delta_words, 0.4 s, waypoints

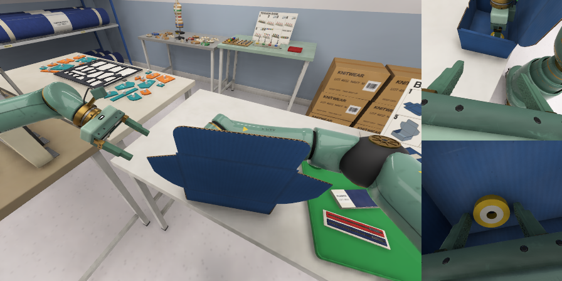R 19 470 267, -3 98 -17, 98 0 -18, 71. L -214 331 331, 80 57 -15, -18 -1 -98, 89. Base. Head 7 44. Camera 1288, 0 69 72, 100 0 0

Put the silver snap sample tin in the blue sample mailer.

R right 28 up 99 away 12 ccw 1 close 7 L right 0
